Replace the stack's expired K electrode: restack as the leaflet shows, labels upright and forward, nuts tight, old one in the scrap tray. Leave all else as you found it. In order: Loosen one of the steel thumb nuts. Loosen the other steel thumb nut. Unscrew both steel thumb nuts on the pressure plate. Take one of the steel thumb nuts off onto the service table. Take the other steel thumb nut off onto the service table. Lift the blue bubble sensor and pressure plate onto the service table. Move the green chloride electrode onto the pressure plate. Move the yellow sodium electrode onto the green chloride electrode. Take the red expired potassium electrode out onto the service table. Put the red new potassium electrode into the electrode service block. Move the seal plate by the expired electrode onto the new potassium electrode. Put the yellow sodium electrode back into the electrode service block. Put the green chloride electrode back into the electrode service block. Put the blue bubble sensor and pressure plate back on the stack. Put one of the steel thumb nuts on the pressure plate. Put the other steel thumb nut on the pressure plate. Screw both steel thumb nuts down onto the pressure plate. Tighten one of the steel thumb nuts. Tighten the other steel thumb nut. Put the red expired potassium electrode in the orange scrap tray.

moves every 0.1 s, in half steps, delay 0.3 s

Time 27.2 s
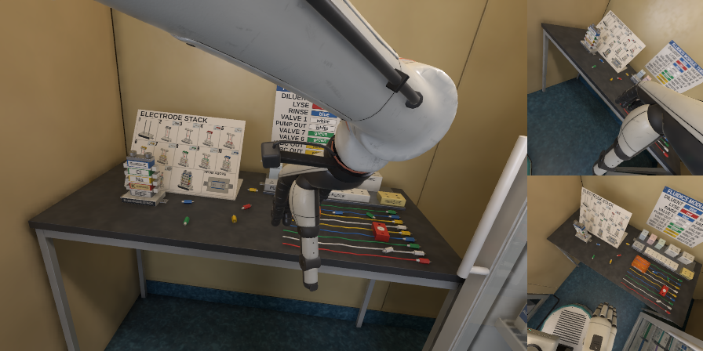C523 R517575349500600500478500598136t521485675i530648677m506649678r482650673l460647646e453488253

hold
B503501498
B511503494
R498500501 B521506488
B532509483
B542512477
B550514473
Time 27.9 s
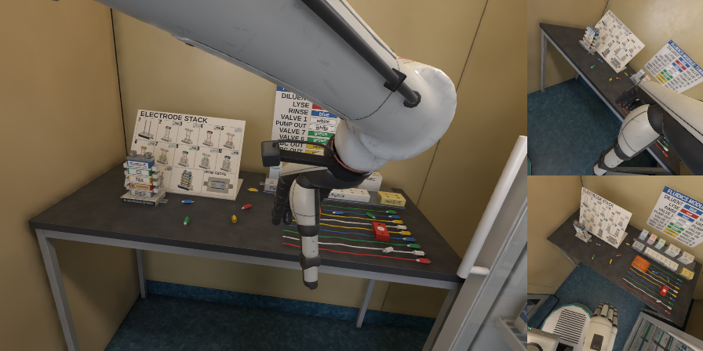C523 R517575351500600500479500598136t521484675i530648677m506649678r482650673l460647646e452488254

B556516470
B561517466
B564517464
B564517464
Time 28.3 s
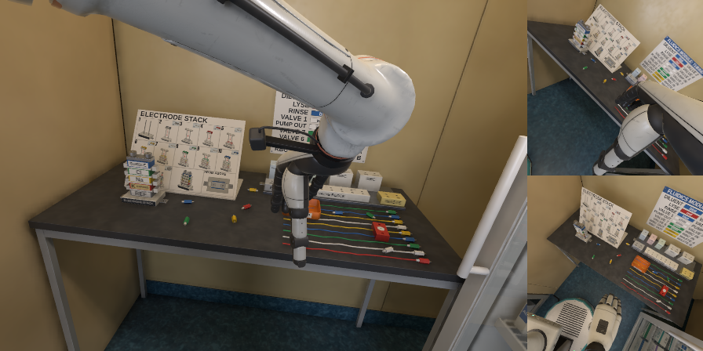C523 R516575364500600500486500599136t521484675i530648677m506649678r482650673l460647646e445488270

B563517466
B561516467
B556515469
B548513473
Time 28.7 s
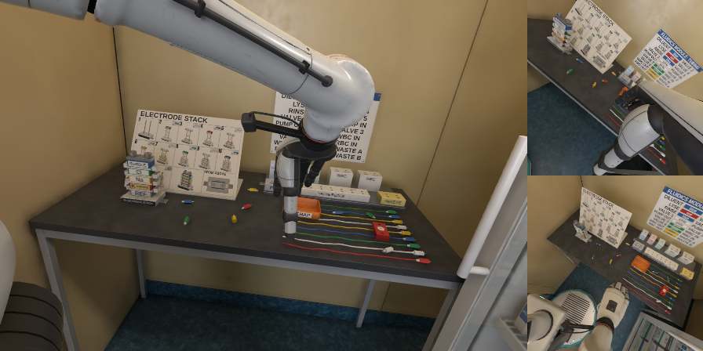C523 R516575382500600500497500600136t521484675i530648677m506649678r482650673l460647646e437488296

B540511478
B530509483
B520506488
B510503494
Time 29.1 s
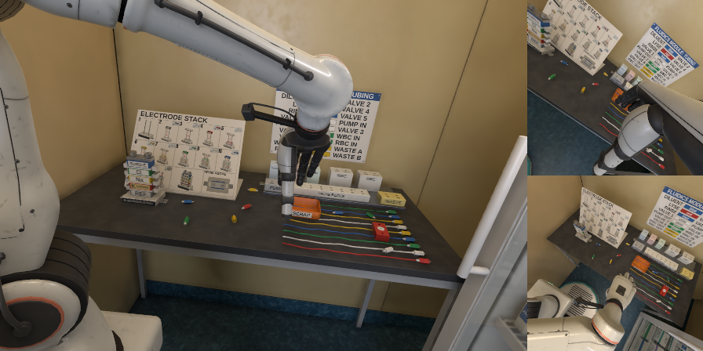C523 R518575398500600500505500600136t521484675i530648677m506649678r482650673l460647646e431488320

hold
hold
hold
hold
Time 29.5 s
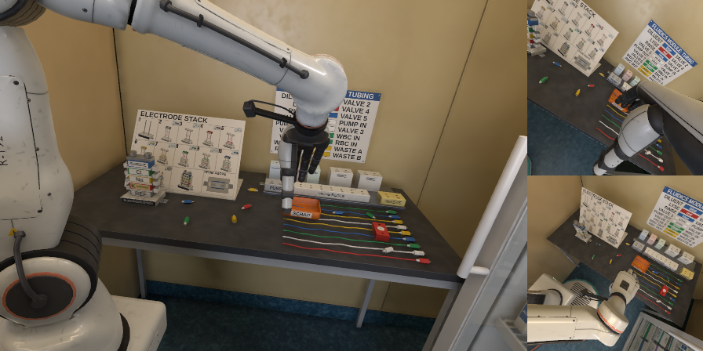C523 R519575403500600500508500600136t521484675i530648677m506649678r482650673l460647646e429488330

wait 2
Ri501500500m501500500r500478502l501493503
Ri503500500m502500500r501439488l503462509
Ri503500500m503500500r503414448l509420487
Rr503438426l509420447
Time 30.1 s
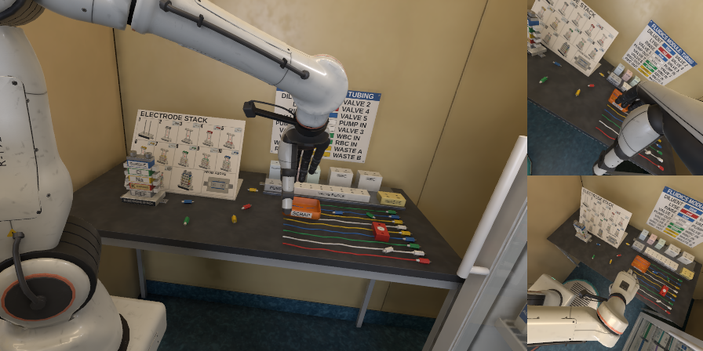C523 R519575403500600500508500600136t521484675i530648677m506649678r482650673l460647646e429488330

Rr502476446l505456436
Rr501497479l501492461
Rl501501488
R498498501t500501500i501496501m500498500r500501494l501502493
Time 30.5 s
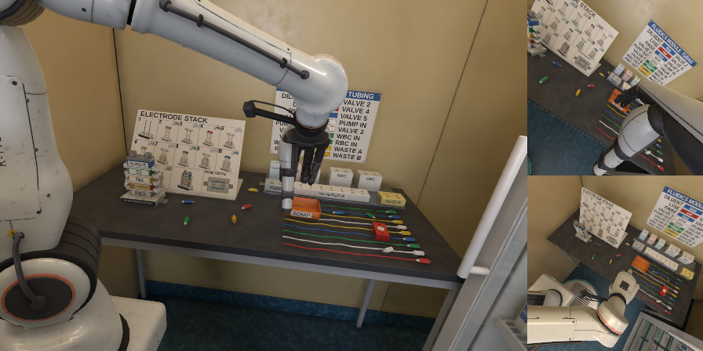C523 R519575403500600500508500600136t521484675i533648677m509649678r485559621l469562629e429488330

R493484504t500507501i501490501m500493500
R485466507t500512501i500486501m500488500r500501496
R465470520t500515501i500489500m500488500
R441488535t500513500i500489500m500488500
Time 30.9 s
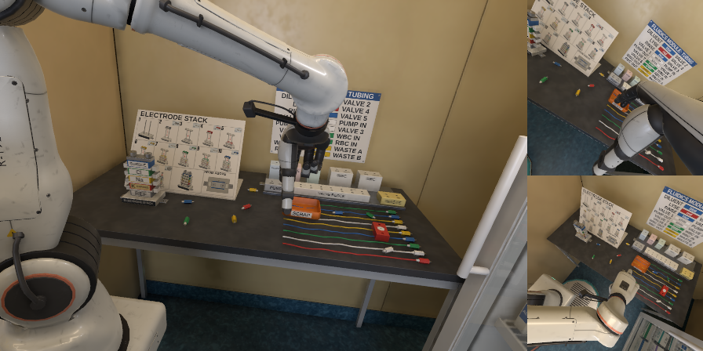C523 R519575403500600500508500600136t521485675i533647677m509649678r486556598l470554588e429488330

R423498547t500512500i500490500m500488500
R413498553t500513500i500489500m500488500
R407498554t500513500i500490500m500488500
R405500556t500511500i500489500m500488500
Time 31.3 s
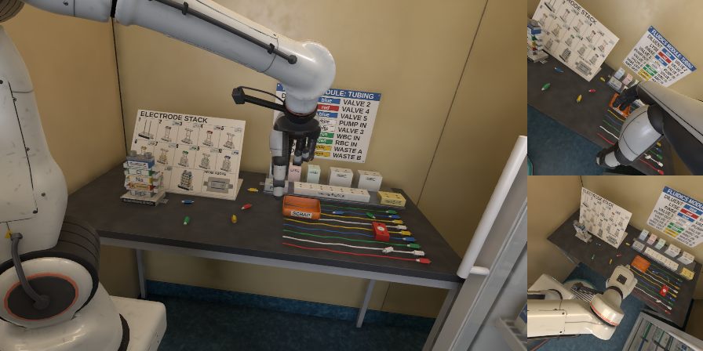C523 R512570407500600500508501600109t522502677i534630678m509634678r486557594l470556584e424488327

R405500556t500510500i500489500m500488500
R406498557t500509500i500488500m500488500
R406498557t500509500i500488500m500488500
R406498557t500509500i500488500m500488500
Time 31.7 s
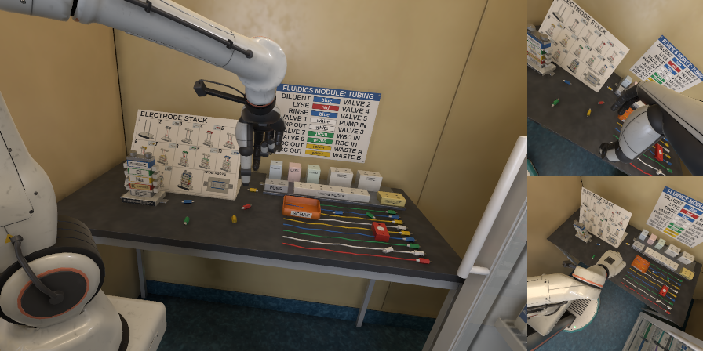C523 R493570419500600499508501600078t522517677i534616678m509617678r486557594l470556584e417489320

R407500554504500502500t500509500i500494500m500495500
R405500556t500508500i500496500m500495500
R406500557t500506499i500494499m500495499r500500498l500500499
R406500557t500499500i500499500m500499500r500500499l500500501
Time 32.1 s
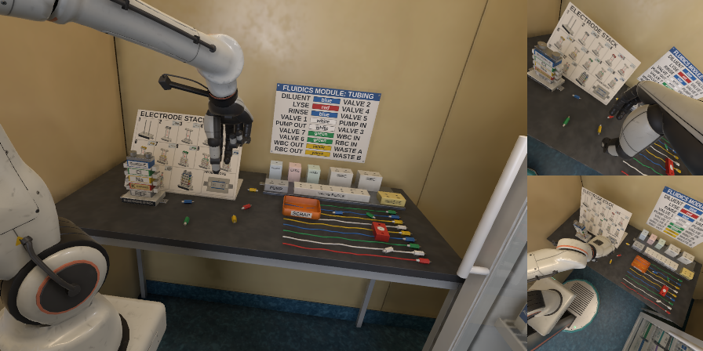C523 R473570431501600498509502600050t522529677i534600678m509601678r486557594l470556584e418490313

R408500556t500502500i500499500m500499500l500500501
R408500556t501512498i499495499m500495499r500501497l500500498
R406500557t499500500i500501500m501500500r500500501l501500500
R405500556t499497500m500501500
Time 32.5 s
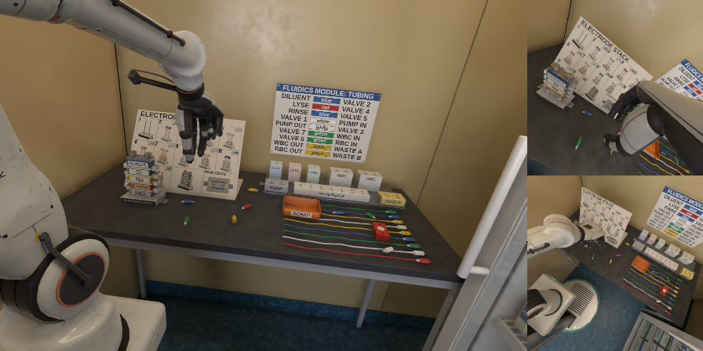C523 R452571443501600499509501600037t522536676i534594678m509596678r486557593l470556584e424489313

R407498554t499494501r500500502
R406500557
R416500551
R426502544
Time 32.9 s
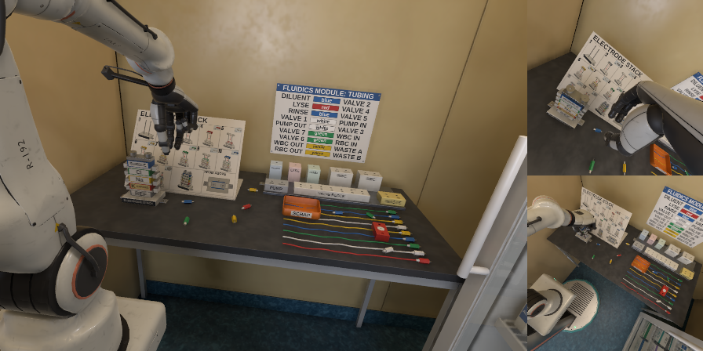C523 R432571455501600499509501600035t521538676i533595678m509595677r486557594l470556584e428488320

R448514530
R473528517
R490524506
hold
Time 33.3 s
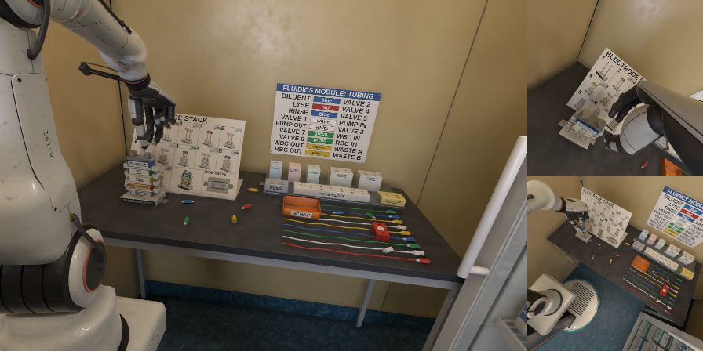C523 R413571466501600499509501600038t521537676i534596678m509596678r486557594l470556585e429488332

R503500498
hold
hold
hold
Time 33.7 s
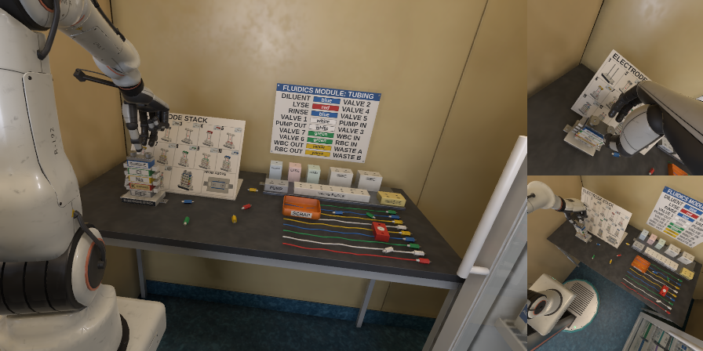C523 R409575469501600499509501600038t521537676i534596678m509596678r486557594l470556585e428488336

hold
R503498498
hold
hold
hold
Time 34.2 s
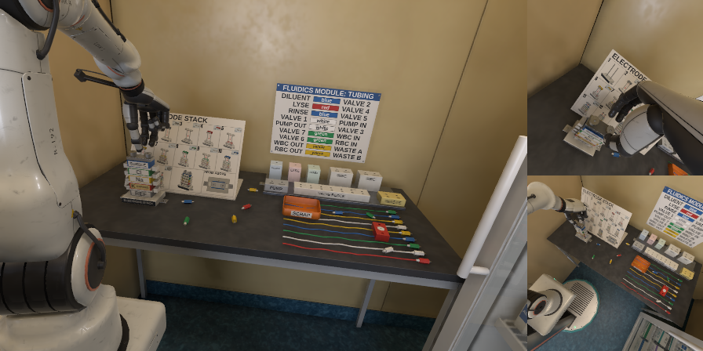C523 R410575468500600500509500600038t521537676i534596678m509596678r486557594l470556585e428488336

R502500499500510500500
R502502499500522500500
R502504499500526500500
R503504498500526500500
R503504498500526500500
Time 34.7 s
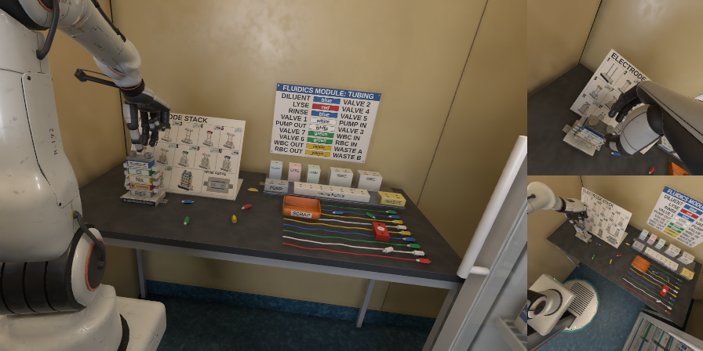C523 R410575468500600500512500599038t521537676i534596678m509596678r486557594l470556585e428488336

R503502498500526500500
R502504499500526500500
R503504501499526498500
R503504501499526498500
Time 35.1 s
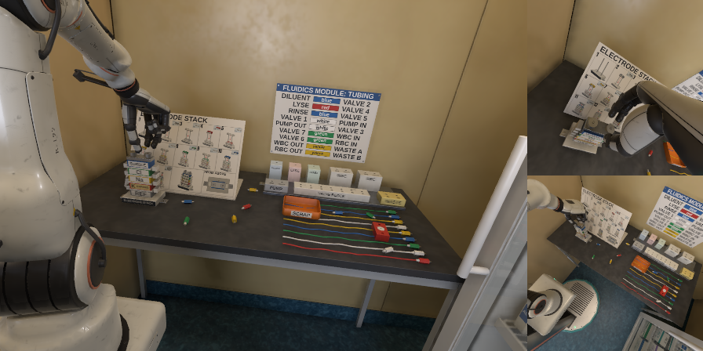C523 R410576468500600500531500595038t521537676i534596678m509596678r486557594l470556585e427488337

R502502499499526498500
R503504498499524498500
R502504499500524500500
R504504500500526500500
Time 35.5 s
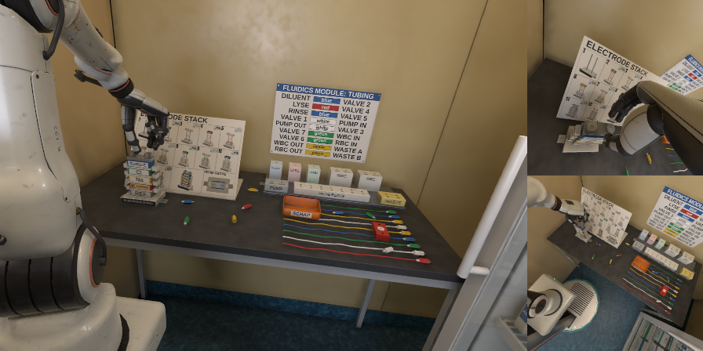C523 R411577469500600500550500587038t521537676i534596678m509596678r486557594l470556585e426488340

R504504500499526498500
R502504499499526498500
R502504499500526500500
R504504500500526500500
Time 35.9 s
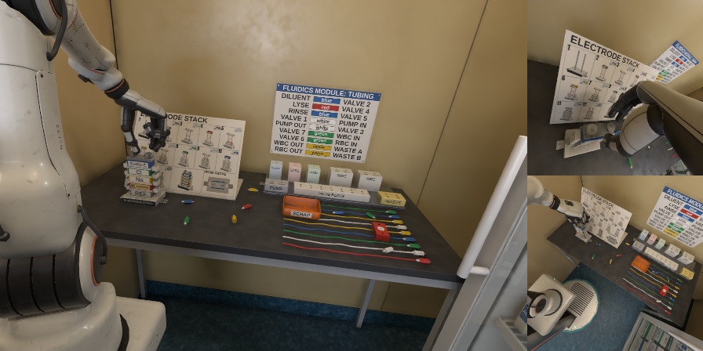C523 R411578469500600500566500575038t521537676i534596678m509596678r486557594l470556585e424489345

R503504498497524499500
R502504499497524499500
R502504499500526500500
R504504500500524500500
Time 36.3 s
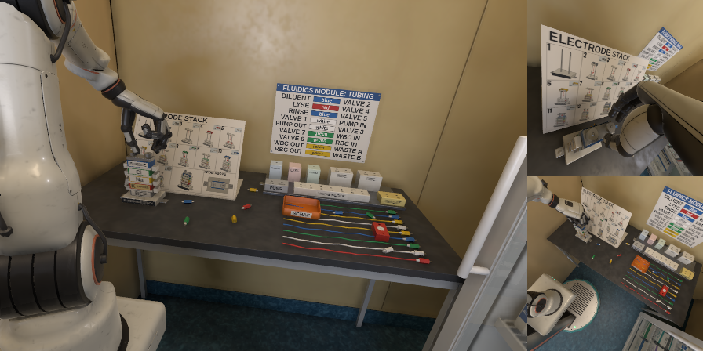C523 R412579469500600500580500561038t521537676i534596678m509596678r486557594l470556585e422490350

R504502500500522500500
R503502498499514498500
hold
R501498497498500501500
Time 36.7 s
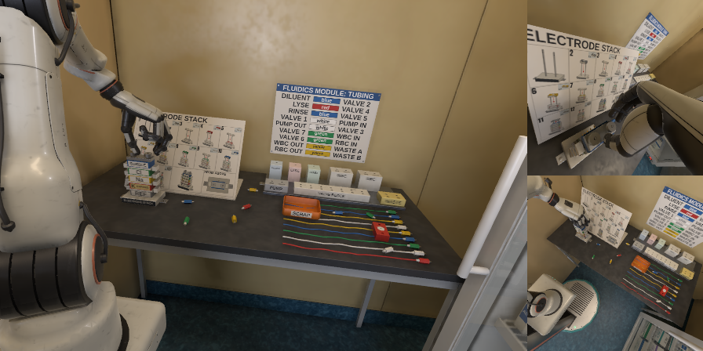C523 R412580469500600500590500545038t521537676i534596678m509596678r486557594l470556585e420492355

hold
R503498498
hold
hold
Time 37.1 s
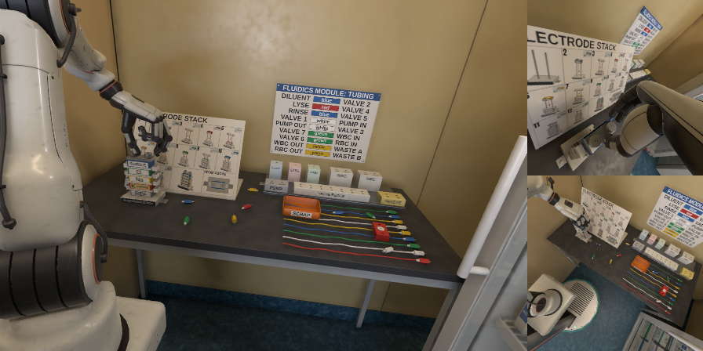C523 R412581469501600499592500539038t521537676i534596678m509596678r486557594l470556585e419493357

R502500499
R502502499
R501502497
R502502496
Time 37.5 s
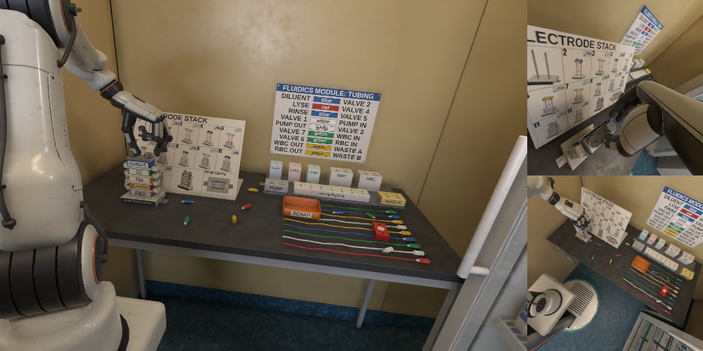C523 R412581469500600499592500539038t521537676i534596678m509596678r486557594l470556585e419493357

R502502496
R502504499
R502504499
hold
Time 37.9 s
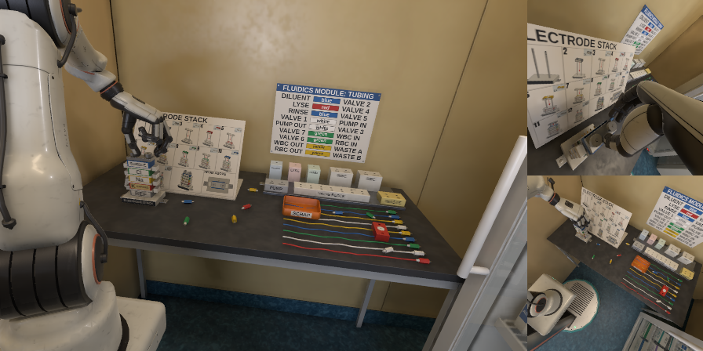C523 R412581469500600499592500539038t521537676i534596678m509596678r486557594l470556585e419493357

R503498498
Rt501500500
hold
R501498497
hold
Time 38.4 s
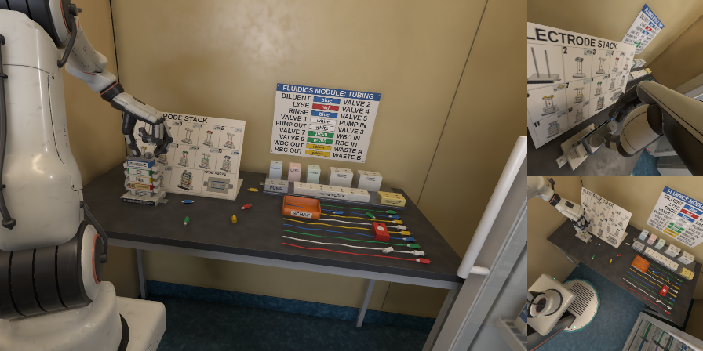C523 R412582469500600499592500539038t521537676i534596678m509596678r486557594l470556585e419493358

hold
Rt500504500i500494500m500496500
R502496499
Rt500504500i500494499m500496500
Rt500503500i500494499m500496500
Rt500503500i500495500m500496500
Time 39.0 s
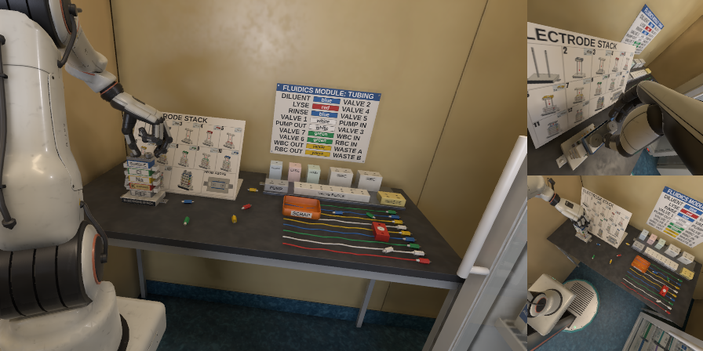C523 R412582469500600499592500539036t522538676i534594678m509595678r486557594l470556585e419493358

Rt500503500m500496500
Rt500504500i500496500m500496500
Ri500495500m500496500
Rt499504500m501500500
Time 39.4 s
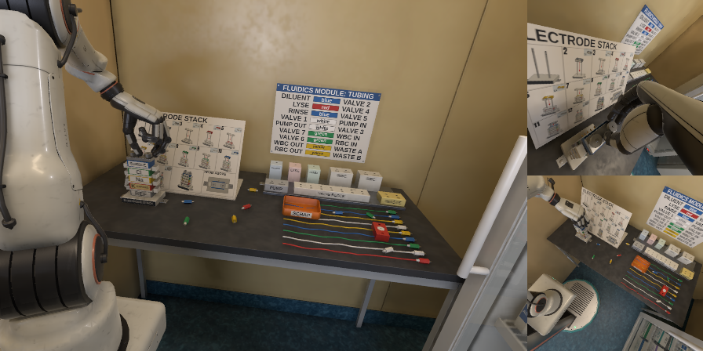C523 R412582469500600499592500539024t522542676i534586678m509589678r486557594l470556585e419493358

Rt499500500i499500500m501500500
Rt500507498i499497498m500496498r500500498l500500498
Rt501514496i499494498m499492497r500500496l500500496
Rt501514496i499493498m499492497r500500496l501500496
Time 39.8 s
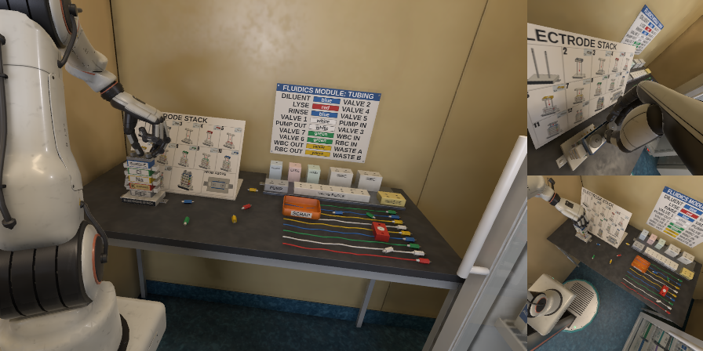C523 R412581469500600499592500539017t522546677i534582678m509586678r486557594l470556585e419493358

Rt501514496i499493498r500500496l501501496
Rm500492497r500500496l501501496
Rr500501496
R502498496500498500500r500501496l500501497
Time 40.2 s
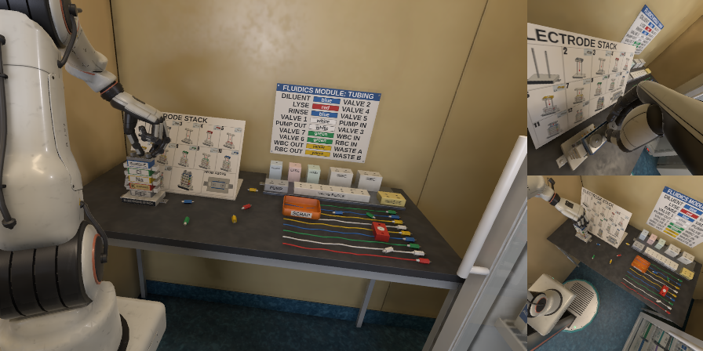C523 R412582469500600499592500539014t522548676i534581678m509585677r486557590l470556581e419493358

R502498496500486500500r500501496l500501497
R504498495500472500500
R504496495501458502500t501515495i498493497r499501497l500501497
R502498496501446502500t500518495i498491497m499492497
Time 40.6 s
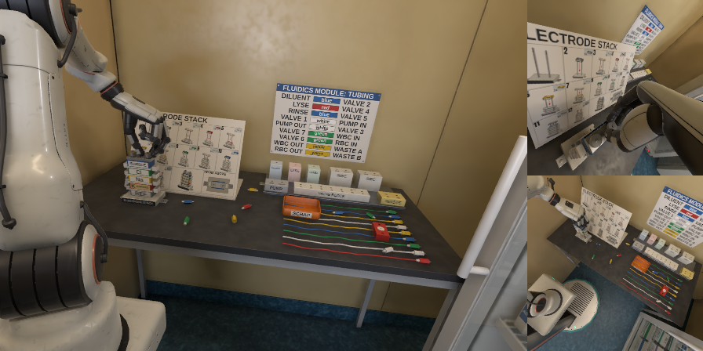C523 R412582469500600499591500541014t522548676i534581678m509585677r486557584l470557576e419493357

R502496496503442501500t499520494i498490497m499491497r499502498l500501498
R502496496503440501500t498520493i498489496m500491496l500501499
R502498496503440501500r500502499
R504496495501440502500m500491496r500502499
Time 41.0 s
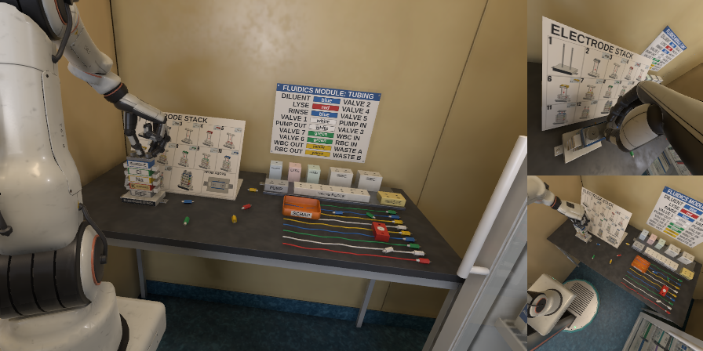C523 R412582469500600498573501569014t524548676i534582678m508584677r486558581l469559573e422490350

R504496495501446502500
R505498497503452501500
R505496497503456501500
R505496497501462502500
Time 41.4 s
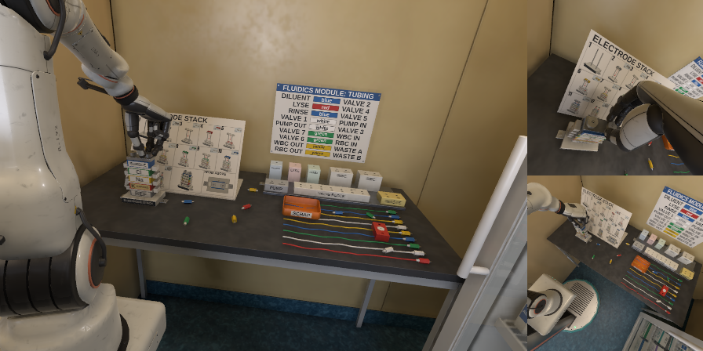C523 R412582469501600498537501593013t524548676i534582678m509584678r486561580l469560572e426488340

R505496497501466502500
R505496497501466502500t497519494
R505496497501468502500
R506498498501468502500
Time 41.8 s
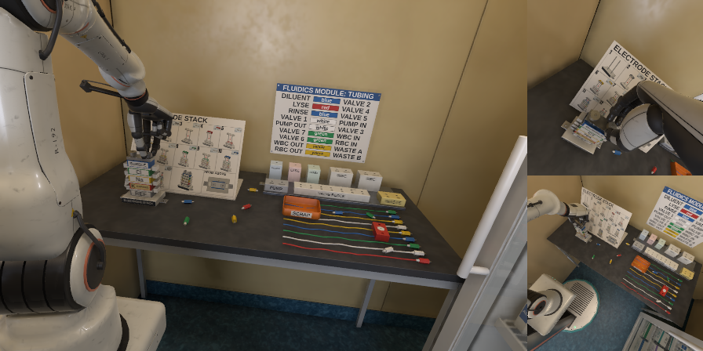C523 R412582468501600499506501600013t524548676i534582678m509584678r486561580l469560572e428488337

R506498498500468500500
R506498498500468500500
R506498498501466502500
R506498498501464502500
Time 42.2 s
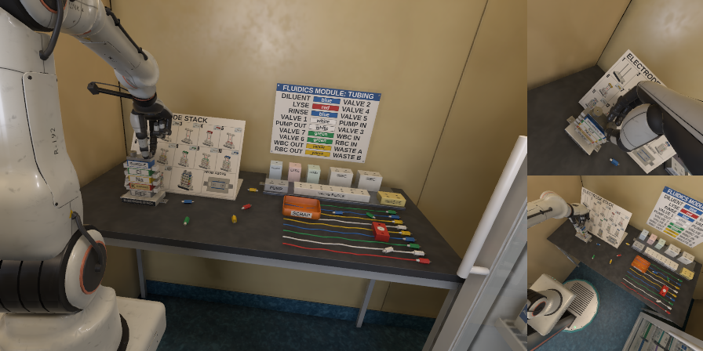C523 R412582468501600499482501598013t523548676i534582678m509584678r486561580l469560572e429488338

R506498498501462502500
R506498498500458500500
R507498500498454501500
R507498500498450501500
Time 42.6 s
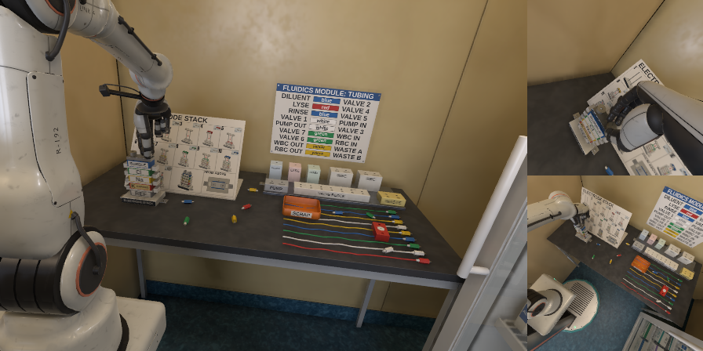C523 R412582468501600500457501590013t523548676i534582678m509584678r486561580l469560572e429488341

R507498500498446501500
R507498500498444501500
R506500501498442501500
R506500501498440501500
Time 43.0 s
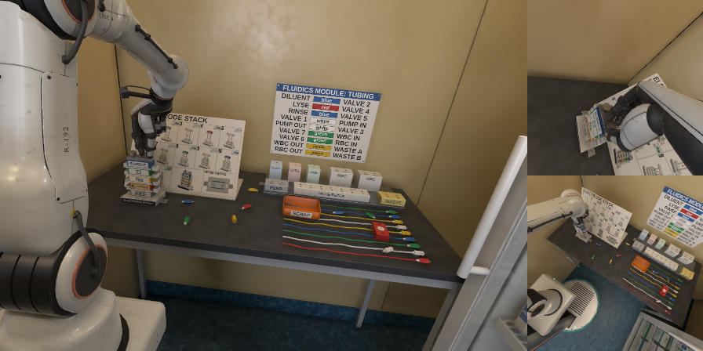C523 R412581468501600500428501570013t523549676i534582678m509585678r486561580l469560572e431490348

R506500501498440501500
R506500501498440501500
R504500500498440501500
R504500500497440499500
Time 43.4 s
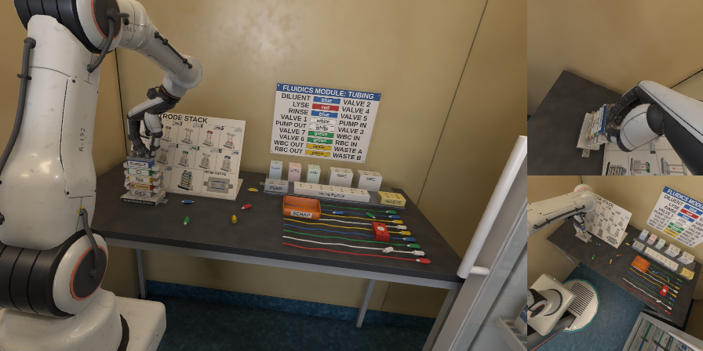C523 R412581468501600500405501532013t522549676i534582678m509585678r486561580l469560572e433493361

R503500501497440499500
R503500501497444499500
R503500501497452499500
R503500501497464499500
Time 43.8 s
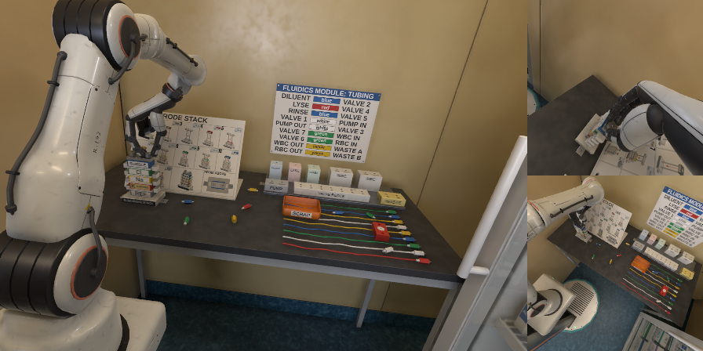C523 R412581468500600500401500488013t522549676i534581678m509585678r486561580l469560572e434500374

R503500501497480499500
hold
R502500499
Rt499518494m499488495
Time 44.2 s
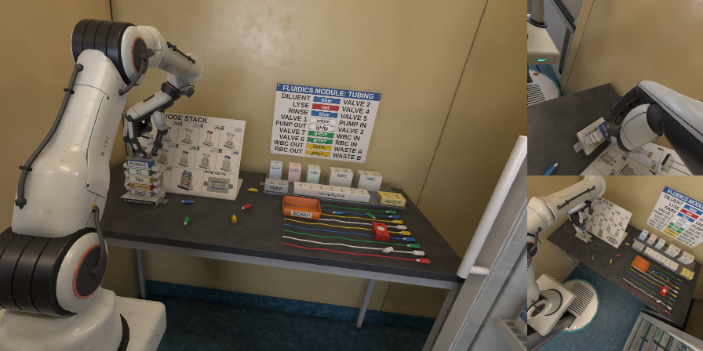C523 R412581469499600500410500457013t521549676i534581678m509585678r486561580l469560572e433507384

Rt499514496i499492498m499491497
Rt500505499i500497499m500497499
Rt500499500i500501500m501501500
Rt500499500i499502500m501502500
Rt500499500i499502500m500502500
R502498499t500498500i500502500m500502500
